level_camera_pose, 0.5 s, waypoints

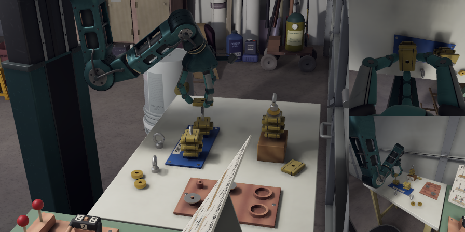R 49 527 1262, 1 100 0, -61 1 -79, 47, tips 0 -30 153, 29 16 152, -28 16 152. Base. Camera 647, -2 42 91, 100 5 0
R512632566501600500439501421047t500500500i500500500m500500500 B500500500

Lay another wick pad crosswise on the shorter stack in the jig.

R512633565500600500439500421044t500501499i499499499m502499499
